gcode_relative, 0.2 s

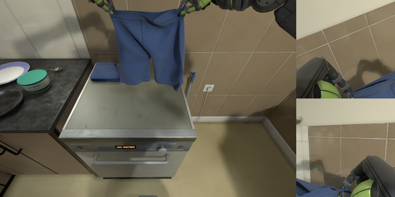R 611 -112 422, 28 74 -62, 87 8 49, 0, tips 14 38 123, 17 52 124, 7 45 63, -10 43 56, -22 42 51. L 609 118 424, 47 -38 -80, -85 7 -53, 0, tips 15 -38 125, 17 -50 125, 6 -45 63, -10 -43 56, -22 -42 51. Base. Head 0 46. Camera 104 0 528, 69 0 -72, 0 -100 0

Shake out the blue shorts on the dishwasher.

G4 P0
